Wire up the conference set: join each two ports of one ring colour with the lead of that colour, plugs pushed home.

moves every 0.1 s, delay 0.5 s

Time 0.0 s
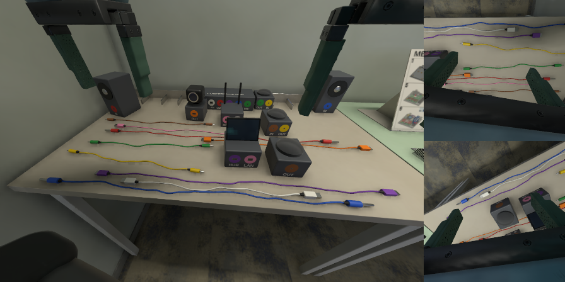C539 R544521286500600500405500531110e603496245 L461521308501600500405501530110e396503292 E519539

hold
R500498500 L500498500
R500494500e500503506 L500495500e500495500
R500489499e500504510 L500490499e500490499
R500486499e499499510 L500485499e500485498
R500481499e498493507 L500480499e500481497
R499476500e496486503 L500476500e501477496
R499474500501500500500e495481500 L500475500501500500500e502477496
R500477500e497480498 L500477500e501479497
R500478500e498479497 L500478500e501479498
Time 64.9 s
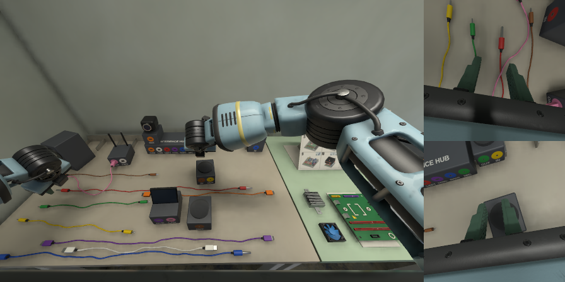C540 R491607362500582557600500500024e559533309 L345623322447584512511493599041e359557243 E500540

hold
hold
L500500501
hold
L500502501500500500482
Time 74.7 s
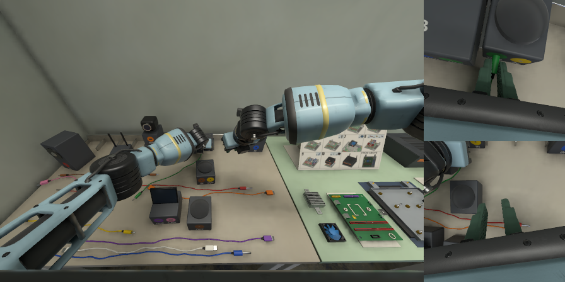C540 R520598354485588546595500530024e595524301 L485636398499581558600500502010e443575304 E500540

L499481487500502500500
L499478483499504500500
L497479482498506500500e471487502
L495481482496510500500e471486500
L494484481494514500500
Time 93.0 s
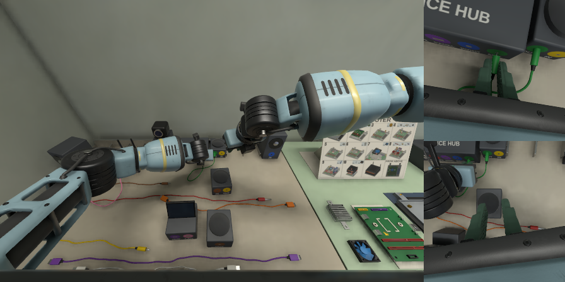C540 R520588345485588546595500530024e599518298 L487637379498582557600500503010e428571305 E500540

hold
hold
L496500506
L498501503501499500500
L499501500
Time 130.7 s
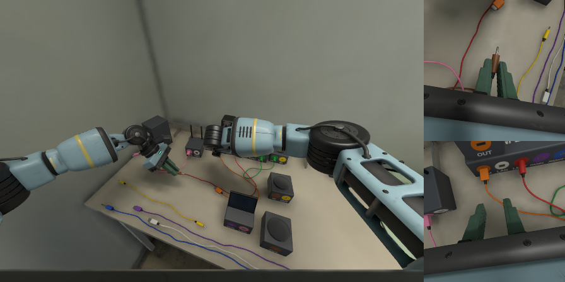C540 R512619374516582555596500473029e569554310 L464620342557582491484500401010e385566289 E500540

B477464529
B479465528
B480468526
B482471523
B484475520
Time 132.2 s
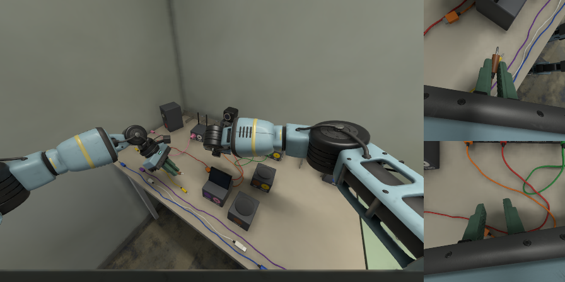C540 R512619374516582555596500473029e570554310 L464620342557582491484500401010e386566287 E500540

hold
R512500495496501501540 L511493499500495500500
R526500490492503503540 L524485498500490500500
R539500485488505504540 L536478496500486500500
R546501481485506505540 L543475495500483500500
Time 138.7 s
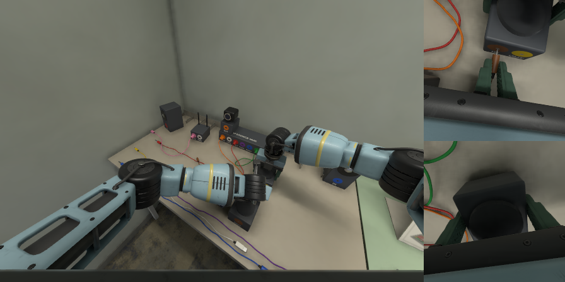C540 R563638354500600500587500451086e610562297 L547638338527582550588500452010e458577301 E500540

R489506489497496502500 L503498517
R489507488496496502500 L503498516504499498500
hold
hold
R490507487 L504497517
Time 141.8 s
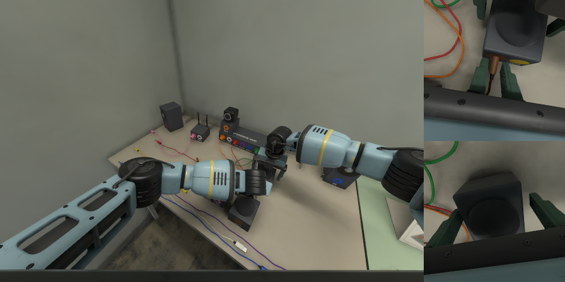C540 R563633354500600501588501452106e611560296 L547634339528582551588500452020e457575302 E500540

R501479480e511487491 L500484483
R500489489 L500492491
hold
hold
R500501500 L500500501
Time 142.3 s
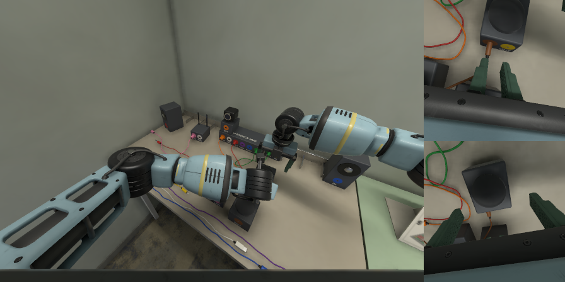C540 R563611346500600501588501452106e618551292 L545621328528582551588500452020e454569305 E500540

hold
hold
R499500500
hold
R499500500
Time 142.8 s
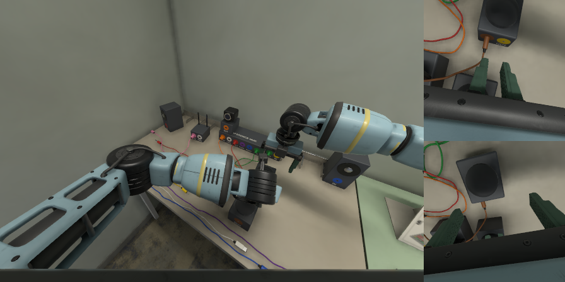C540 R563610344500600500588500452106e619549291 L545620326528582550588500452020e454569305 E500540

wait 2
B500500497
B498499488
B495497474
B493496460
B491495449
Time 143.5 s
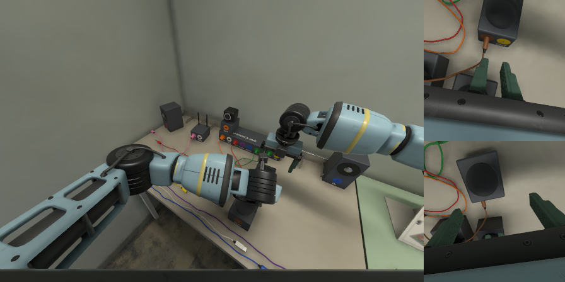C540 R563609344500600500587500452106e619549291 L545619327528582551588500452020e454568305 E500540

B490495439
B488494432
B487494427
B487494425
B488494425
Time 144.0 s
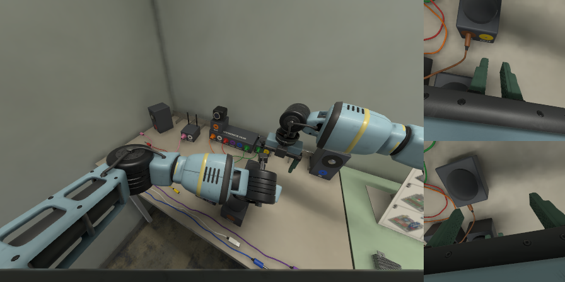C540 R563610344500600500587500452106e619549291 L545619327528582550588500452020e454568305 E500540

B488493428
B489494433
B490495442
B492496452
B494497464
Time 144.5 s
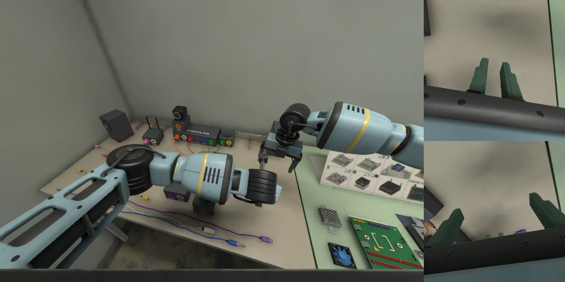C540 R563609344500600501588501452106e617549295 L545619327528582551588500452020e451568304 E500540

B496498477
hold
hold
hold
L493501496500504500524 B500500499
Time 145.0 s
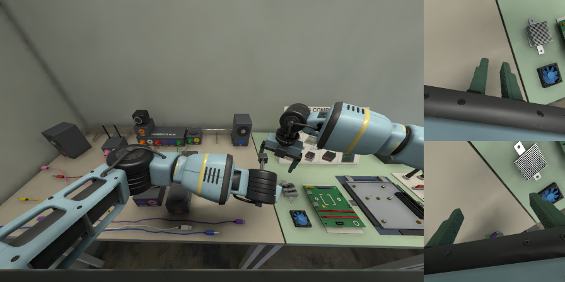C540 R563609344500600501588501452106e619549291 L545619327527582551588500452020e454568305 E500540

L485502491501509500500
L477504487501514499500
L473505484501517498500
L471505483501518499500
L471505483501518499500
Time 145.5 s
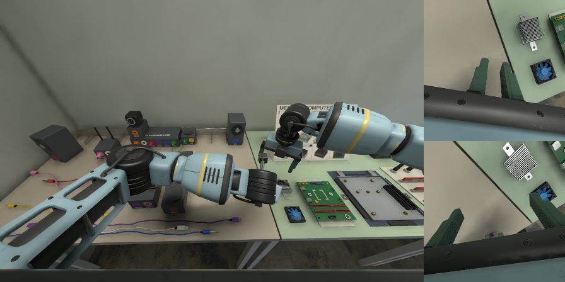C540 R563610344500600500588500452106e619549291 L543620325530582549586500448030e452569305 E500540

L471505483501518499500e458494497
L471505482501518499500e458492495
L471504483501518499500e459492493
L470505483501518499500e460492491
L470506482501517499500e461490490
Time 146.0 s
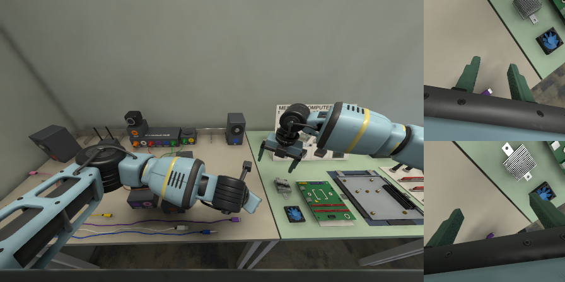C540 R563610344500600500588500452106e619549291 L530622317544580541568500426044e431569306 E500540

L470505482500517498500e464487489
L470505482500518498500e466484488
L469506482500518499500e470481488
L470508482500518499500e475479488
L472511483500517499500e481480491
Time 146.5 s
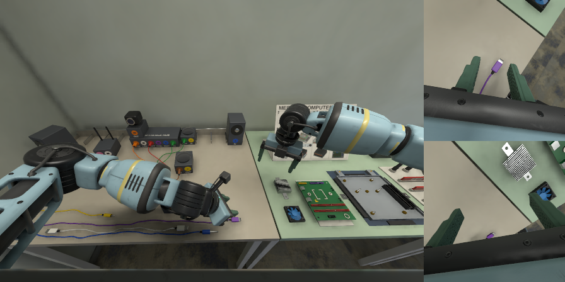C540 R563610344500600500588500452106e619549291 L513625306558578524537501407044e409564301 E500540

L481517488500511499500e491491495
L491521494500506500500e498504499
L497514498e501506500
hold
hold
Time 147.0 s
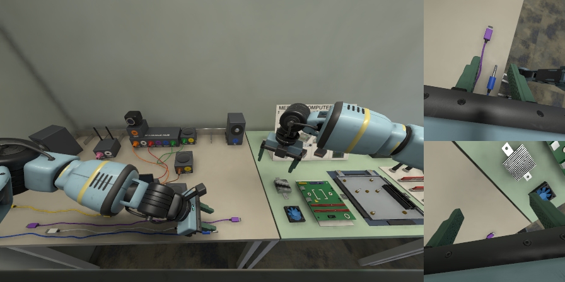C540 R563609344500600501588500452106e619549291 L499628298564577506509500400044e394555295 E500540

hold
L499510501500500500478
L497520503
L497523502
L498520502500499500500
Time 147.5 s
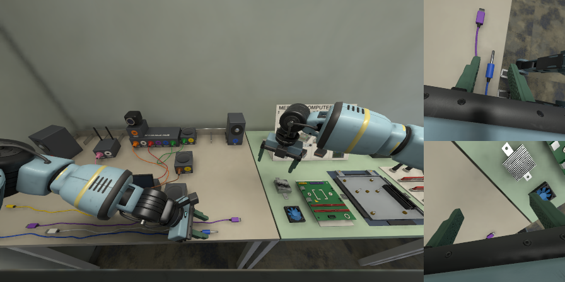C540 R563609344500600501588500452106e619549291 L496634296564576502503500400044e393556294 E500540

L499517501
L499513500
L500507500
hold
hold
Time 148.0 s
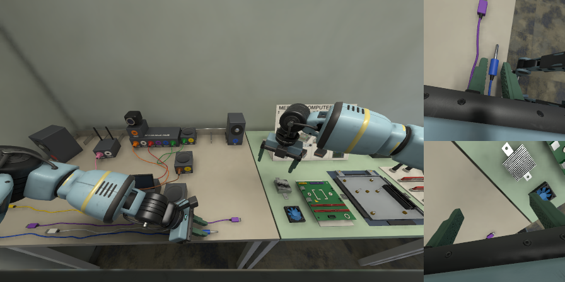C540 R563610344500600500588500452106e619549291 L495643297564576502504500400022e394562293 E500540

hold
L500502500500500500477
Le503497503
hold
hold
hold
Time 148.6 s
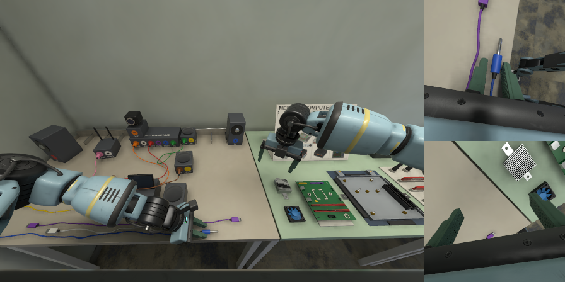C540 R563610344500600500588500452106e619549291 L495646297565576503504500400022e394565293 E500540

hold
hold
hold
L501490500
L502477501
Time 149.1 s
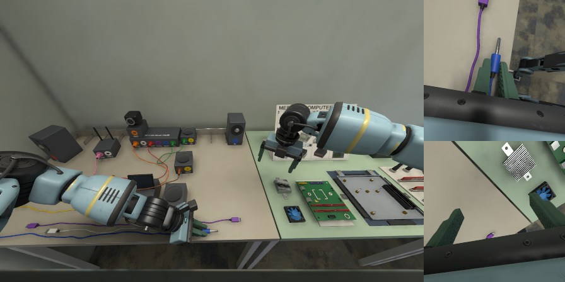C540 R563609344500600500588500452106e619549291 L495646297565576503504500400013e394564293 E500540

L505467507500498500500
L508466513499495500500
L514466524499490500500
L520466533500486500500e512488508
L523466538500485500500
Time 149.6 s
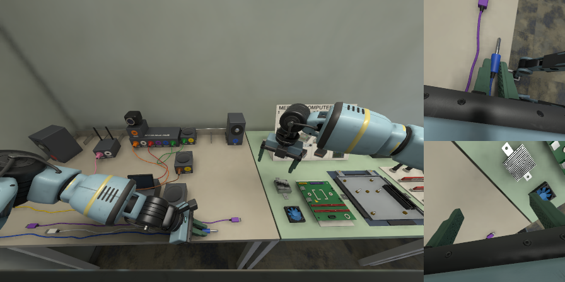C540 R563609344500600500588500452106e619549291 L495641297565576503504500400012e394561294 E500540

L524465539500484500500
L523467539500483500500
L520468540500483500500e522487511
L513472541500482500500e519486509
L506477540500481500500e514490505
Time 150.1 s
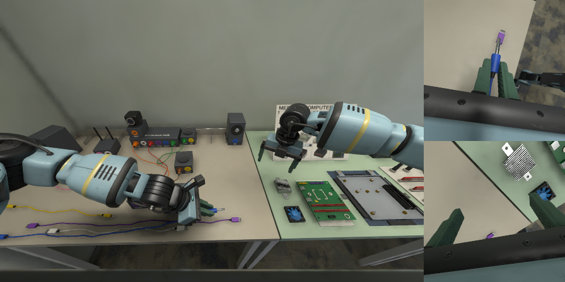C540 R563609344500600501588500452106e619549291 L503623311563576515523500403012e398552297 E500540

L496484537500481500500e507495502
L487490535501481500500e502498500
L479497533501481500500e497502499
L476499531500482500500e495502498
L479500525500485500500
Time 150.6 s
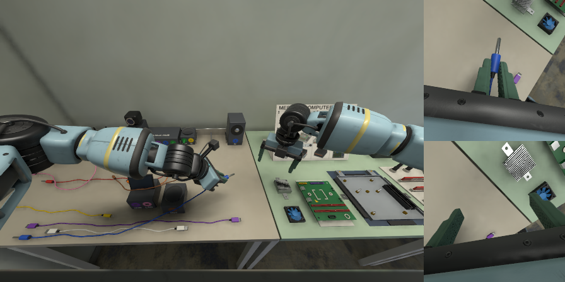C540 R563609344500600500587500452106e619549291 L511607332554577534554499416012e408546302 E500540

L485500518500488500500
L492500510
L497501503500498501500
hold
hold
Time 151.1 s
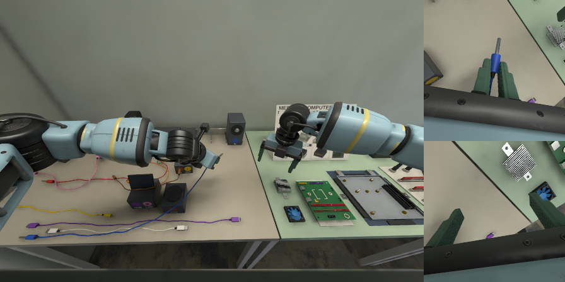C540 R563610344500600500588500452106e619549291 L501604349541576550578499437012e407547302 E500540

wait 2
B500498497
B501493490
B503485479
L503500501500500500500 B504478468
L504500501 B505472460
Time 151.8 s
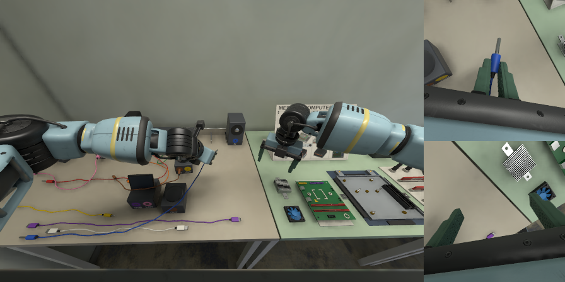C540 R563610344500600500588500452106e619549291 L499604352537577552582500442012e407547302 E500540

B506469455
B506467453
B506468453
B505471457
B504476465
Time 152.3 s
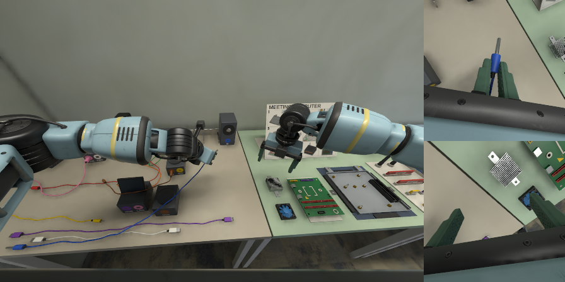C540 R563610344500600500587500452106e622549289 L499604352537577552582500442012e410547304 E500540

B503482474
B502490485
hold
hold
B500500500
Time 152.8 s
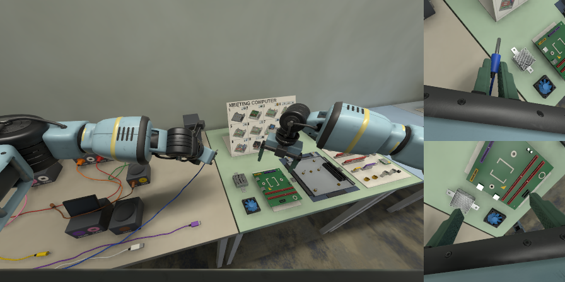C540 R563610344500600500588501452106e620549290 L499604351537577552582500442012e408547303 E500540

hold
hold
hold
hold
L493504507500495500500
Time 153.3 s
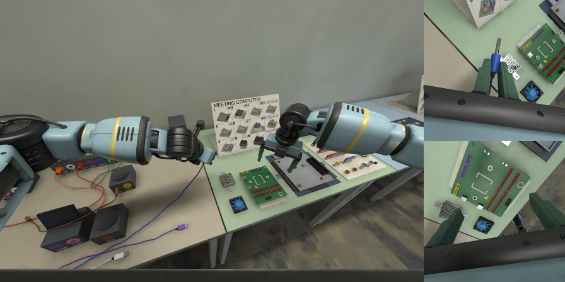C540 R563610344500600500588500452106e620549291 L499604352537576552582500442012e407547302 E500540

L487509514500490500500
L481514521500486500500
L476516525500483500500
L474518526500481500500
L474518525500481500500e504510501
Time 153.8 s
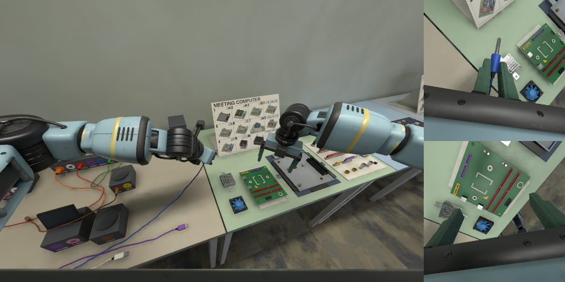C540 R563610344500600500588500452106e619549291 L499604352537577553582500443012e407547302 E500540

L475518525500481500500e506509502
L475517525500482500500e507510502
L474518525500482500500e508511502
L474517525501481501500
L474518524501481501500
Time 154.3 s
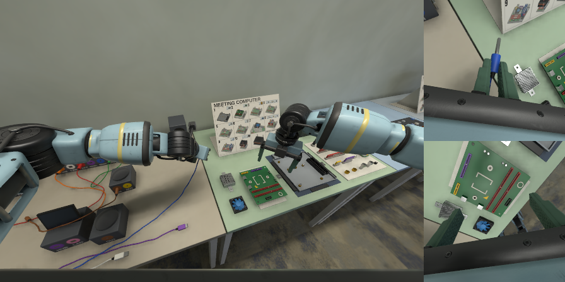C540 R563610344500600500588500452106e619549291 L486613365518577562596499472012e407554302 E500540

L475517524500482500500
L475518524500482500500
L475519523500483500500
L480519521500487500500
L485518519500491500500
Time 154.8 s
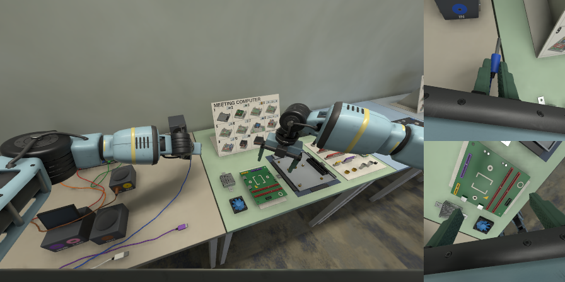C540 R563610344500600501588500452106e619549291 L473622377498576565600500504012e412560303 E500540

L491517516
L494515513
L497509507501500500500
hold
hold
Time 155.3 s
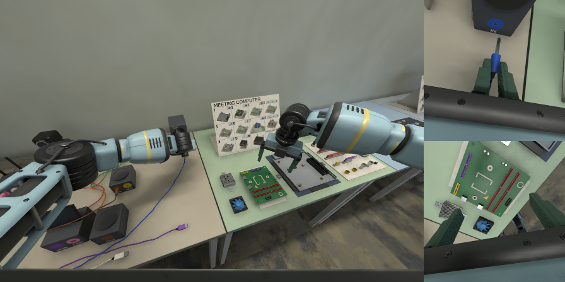C540 R563610344500600500588500452106e619549291 L460632389480577561595500532013e421567304 E500540

hold
L499501504500501500500
L498502507500503500500
L499501506
L500500502500501500500
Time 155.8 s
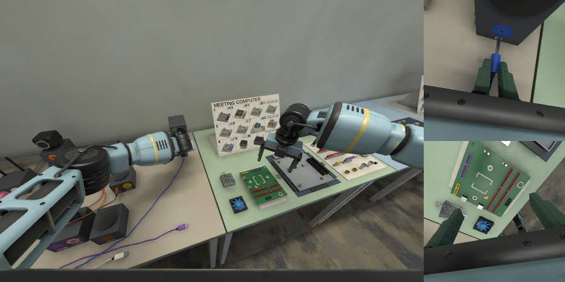C540 R563610344500600500588500452106e619549291 L458637394478576561594499534012e424570304 E500540

hold
hold
L498500504
L497501509500501500500
L497501510
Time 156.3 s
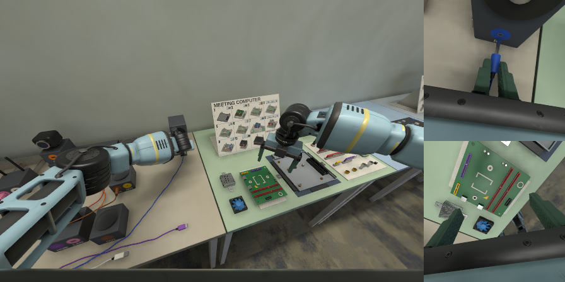C540 R563610344500600500588500452106e619549291 L457637396480576562595499532012e425570304 E500540

L497501510
L497500510
L496500511
L494500512501500501500
L493500513
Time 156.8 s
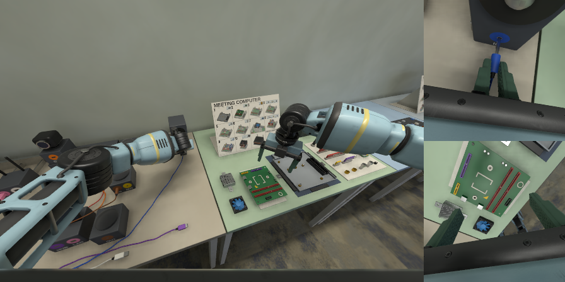C540 R563610344500600500588500452106e619549291 L456637399480576562595499531013e427571305 E500540

L491500512502499501500
L489500514
L487500515
L487500514503498502500
hold
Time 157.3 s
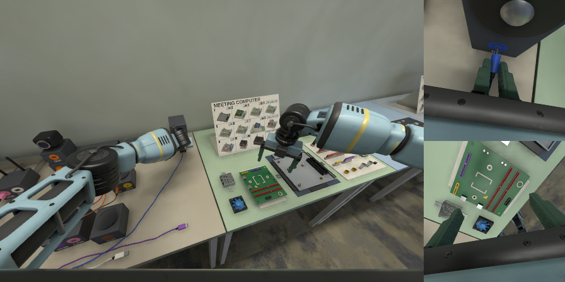C540 R563609345500600501588500452106e619549292 L455637402480577561595500531013e431571306 E500540

hold
hold
hold
L493501505501499501500
L497501502501500500500
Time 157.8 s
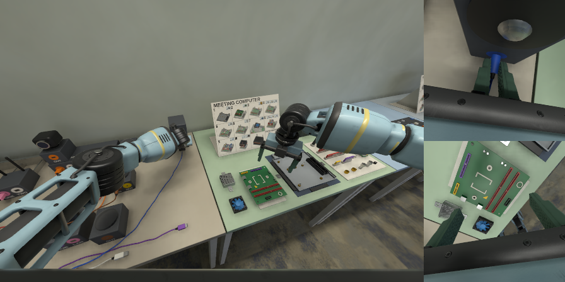C540 R563609344500600501588501452106e619549292 L454637405480576562595500531013e433572306 E500540

L500502500500500500500
L501502499
L501502498
hold
hold
hold
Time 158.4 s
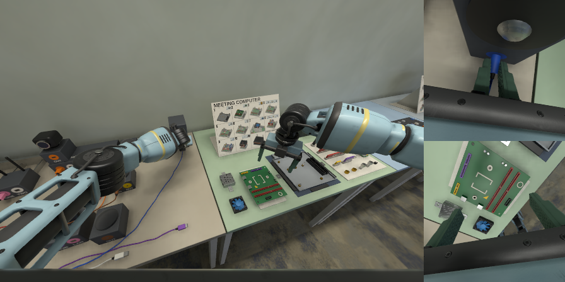C540 R563610344500600501588500452106e619549291 L455637405481576562595499531013e433571305 E500540

L501502498499500500511
hold
hold
hold
R500497497
R500492492
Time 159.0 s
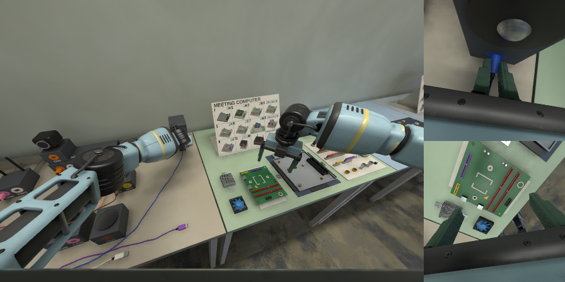C540 R563610344500600500588500452106e619549291 L455637404480576562595500531021e433572305 E500540

R500485486 L502496497
R500481481 L504487490
R500481481 L504479483500502500500
R500485485 L503476479500504499500e467480500
R500491490 L502475474498507499500
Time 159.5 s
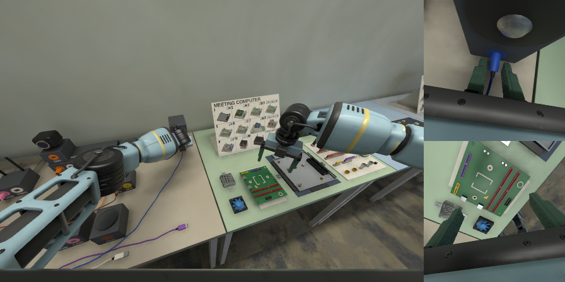C540 R563609343500600500588500452106e620548290 L455637404480576561595500531024e433572305 E500540

R500496496 L501472468496511499500
L501470464494515499500
L500469462494517499500
L500469461494517500500
L499469461494517500500
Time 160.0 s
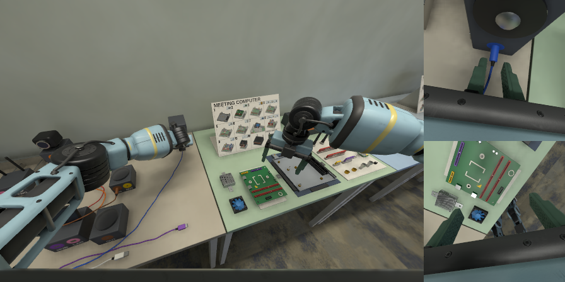C540 R563600335500600501588500452106e624545287 L457627395484577562597500525024e418563305 E500540

L499469461494517500500e470477484
L499470461494517501500
L499473465494515501500
L499478473495512501500
L500487483497508501500
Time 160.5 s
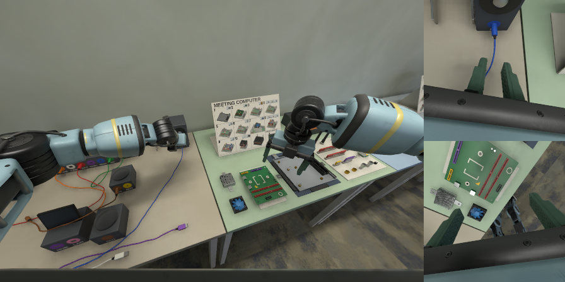C540 R563600334500600500588500452106e624545287 L458613376500582557600500499024e397552297 E500540

L500495493
L500499499
hold
hold
hold
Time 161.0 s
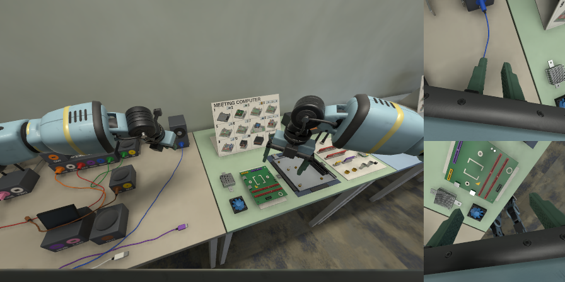C540 R563600334500600501588500452106e624545287 L457599358513587547596500474024e387544290 E500540

hold
B500504503
B499511508
B499519514
B499525519
B498530522
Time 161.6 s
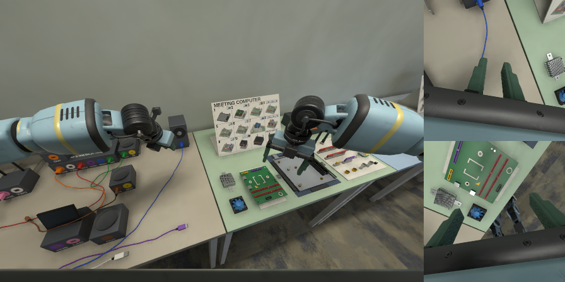C540 R563600334500600500588500452106e624545287 L457599357513588546596500472024e386544289 E500540

B498532523
B498532524
B498530523
B498527520
B499521516
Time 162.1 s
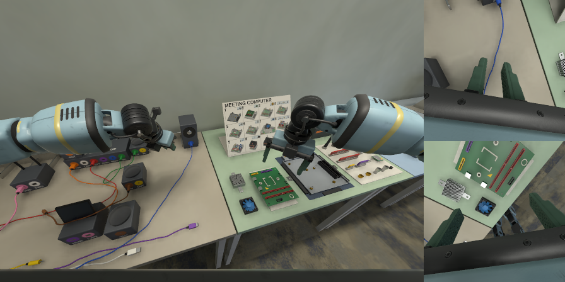C540 R563600334500600500588500452106e624545286 L457599357513588546596500472024e386544289 E500540

B499514511
B500507505
B502504503
B506508506
B510516512
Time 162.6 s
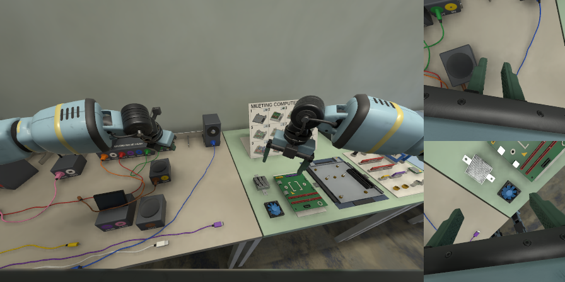C540 R563599334500600500588500452106e625545287 L458599357514588546596500472024e387544289 E500540

B514524518
B518530521
B520533523
B520533524
B519532524
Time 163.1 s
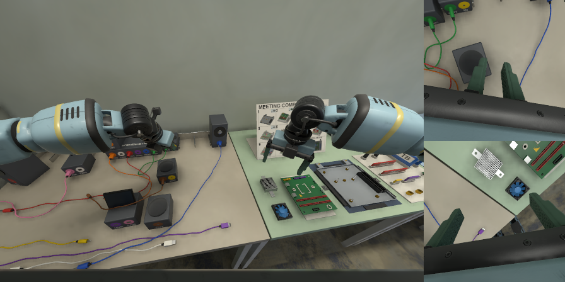C540 R563600335499600501588501452106e623545287 L457598357513588546596501472024e385544290 E500540

B518529521
B515524518
B511517513
B506510508
L503499498500500500500
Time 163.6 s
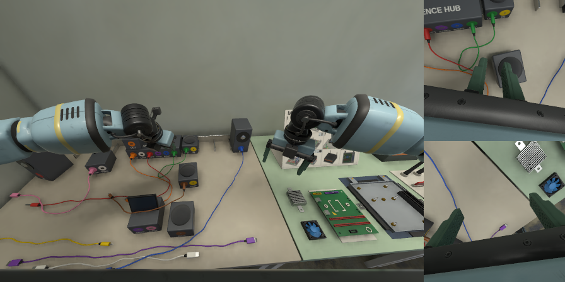C540 R563600334500600500588500452106e626545284 L457599357513588546596500472024e389544289 E500540

hold
hold
hold
hold
hold
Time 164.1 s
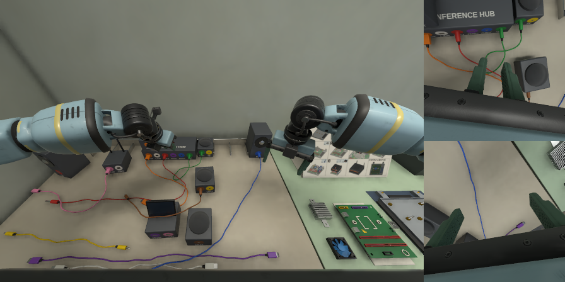C540 R563600334500600500588500452106e624545286 L457599357514588546596500472024e387544289 E500540

hold
hold
L496503492500505500518
L491506482501510500500
L487508474501515499500
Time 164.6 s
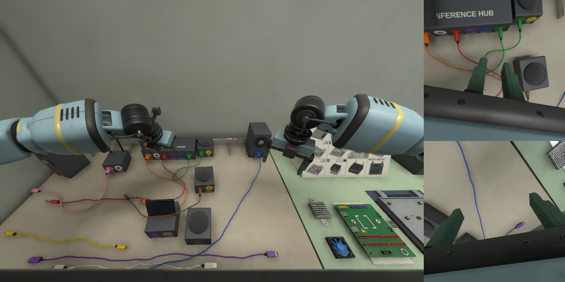C540 R563600334500600500588500452106e624545286 L457599357514588546596500472024e386544289 E500540

L485509469501517499500
L484510467502518499500
L484510467501519499500
L484510467501519500500
L484510467501519500500
L484511466501519499500
